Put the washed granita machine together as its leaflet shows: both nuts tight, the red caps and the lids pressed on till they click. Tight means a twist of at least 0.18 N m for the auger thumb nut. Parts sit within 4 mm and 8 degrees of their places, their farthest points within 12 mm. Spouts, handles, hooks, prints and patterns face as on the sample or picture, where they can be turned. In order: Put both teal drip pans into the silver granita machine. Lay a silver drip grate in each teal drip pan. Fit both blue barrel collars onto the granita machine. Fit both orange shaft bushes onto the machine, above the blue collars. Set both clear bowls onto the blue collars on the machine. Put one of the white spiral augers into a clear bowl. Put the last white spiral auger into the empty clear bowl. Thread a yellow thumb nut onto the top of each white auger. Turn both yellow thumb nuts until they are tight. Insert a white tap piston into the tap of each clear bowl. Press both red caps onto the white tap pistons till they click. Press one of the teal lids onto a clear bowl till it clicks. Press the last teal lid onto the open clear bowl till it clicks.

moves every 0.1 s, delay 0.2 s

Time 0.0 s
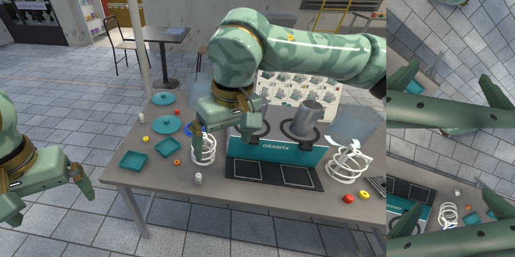C541 R517570317500600499408499460110e589528319 L436580288500600500409500459110e381532241 E477541

hold
E490500
E465500
E432500
E402501
E385501
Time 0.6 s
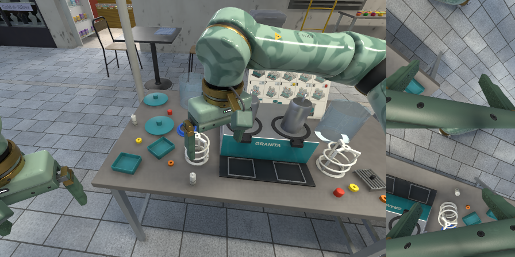C541 R506570318500600499414499450110e577528329 L429580280500600500414500449110e381532227 E470541

E387501
E408500
E442500
hold
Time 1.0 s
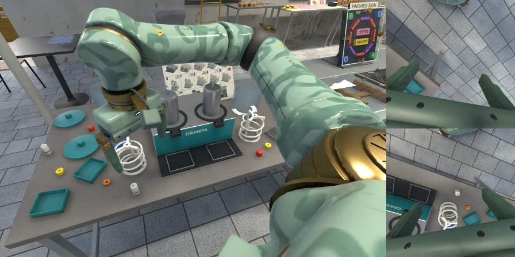C541 R464570310500600499446499416110e523528352 L413580241500600500447500415110e394532172 E443541

hold
hold
hold
hold
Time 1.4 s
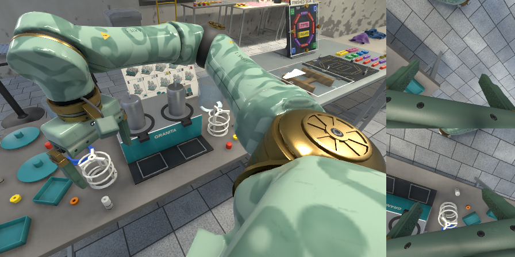C541 R456570306500600499454499411110e510528354 L412580232500600500456500410110e400532162 E437541

hold
R499502493496502499460
R496505485492505498460
R493506478488507497460
R491505473485509497460 L501499499
R490504468483512496460
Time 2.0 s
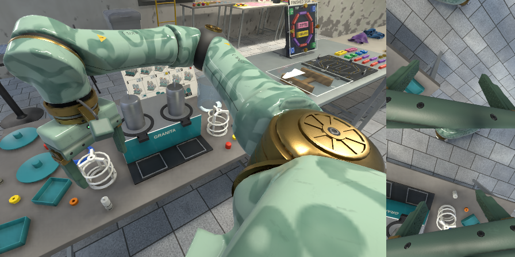C541 R455572302502600491450494414070e507531353 L412580232500600500456500410110e400532162 E437541

R490502465480514495500
R488498461477517493500
R486493457474520491500
R483485454471522489500
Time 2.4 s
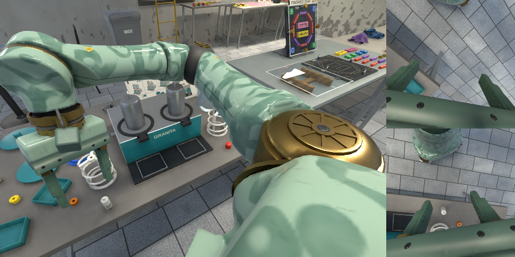C541 R450573288505593464434476429042e502542352 L412580232500600500456500410110e400532162 E437541

R481479455469523487500
R478472458467524484500
R476465463465524482500
R474459470465522481500
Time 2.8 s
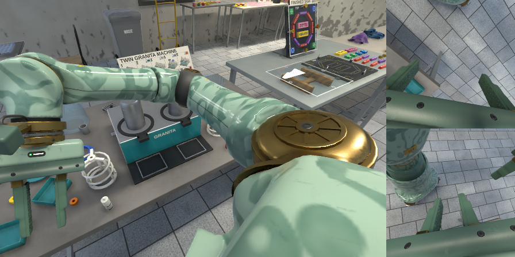C541 R441564267502564423409470473030e497557346 L412580232500600500456500410110e400532162 E437541

R471456477464521480500
R468453486463520478500
R466451495462518477500
R464451504461516477500
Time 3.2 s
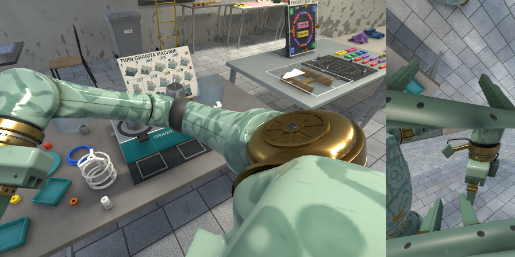C541 R431548257490524404401493509030e494571338 L412580232500600500456500410110e400532162 E437541

R462452513460515477500
R460455523459514476500
R460459532458512476500
R459466541456511476500e494522471
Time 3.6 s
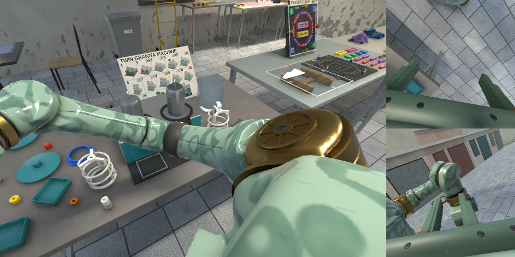C541 R415528261468477408410538522030e490582328 L412580232500600500456500410110e400532162 E437541

R458474548454510477500e495519473
R458485555454510477500e497514479
R462494557457509479500e498507488
R478498538472507487500
